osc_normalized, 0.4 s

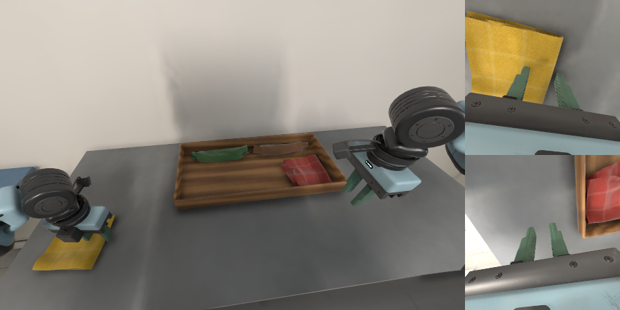R 356 -315 161, 0 1 -100, 100 0 0, 24. L 393 331 21, 0 9 -100, -10 -99 -9, 44. Base. Head -7 45. Camera 167 -10 511, 71 -9 -70, -12 -99 0

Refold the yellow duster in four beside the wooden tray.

[0.000, 0.000, 0.000, 0.000, 0.000, 0.000, 0.56, -0.002, 0.001, -0.022, 0.000, 0.000, 0.000, 0.21, 0.000, 0.000, 0.000, 0.000, 0.000]
